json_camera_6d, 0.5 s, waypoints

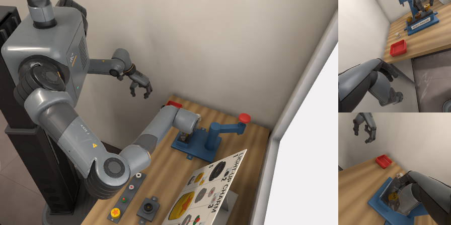R 64 93 1113, -5 70 71, 30 -66 68, 17, tips 16 31 123, 25 64 124, 6 64 124, -13 41 57. L -147 -89 1325, -17 70 69, -98 -7 -17, 40, tips 17 -18 123, 26 -75 124, 6 -75 125, -13 -40 67. Base. Camera 932, 6 -70 -71
{"right": {"position": [0.064, 0.093, 1.113], "rotation": [-0.951, -0.251, 0.179, 0.304, -0.664, 0.683], "gripper": 0.017, "thumb": [0.016, 0.031, 0.123], "index": [0.025, 0.064, 0.124], "middle": [0.006, 0.064, 0.124], "ring": [-0.013, 0.041, 0.057]}, "left": {"position": [-0.147, -0.089, 1.325], "rotation": [0.070, 0.710, -0.701, -0.983, -0.069, -0.168], "gripper": 0.040, "thumb": [0.017, -0.018, 0.123], "index": [0.026, -0.075, 0.124], "middle": [0.006, -0.075, 0.125], "ring": [-0.013, -0.040, 0.067]}, "base": [0.000, 0.000, 0.000]}

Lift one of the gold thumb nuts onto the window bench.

{"right": {"position": [0.066, 0.093, 1.114], "rotation": [-0.760, 0.430, -0.486, -0.647, -0.568, 0.509], "gripper": 0.002, "thumb": [0.019, 0.055, 0.114], "index": [0.024, 0.052, 0.120], "middle": [0.006, 0.052, 0.119], "ring": [-0.013, 0.042, 0.057]}, "left": {"position": [-0.146, -0.089, 1.325], "rotation": [0.070, 0.710, -0.701, -0.983, -0.069, -0.168], "gripper": 0.041, "thumb": [0.017, -0.018, 0.123], "index": [0.026, -0.075, 0.124], "middle": [0.006, -0.075, 0.125], "ring": [-0.013, -0.040, 0.066]}, "base": [0.000, 0.000, 0.000]}
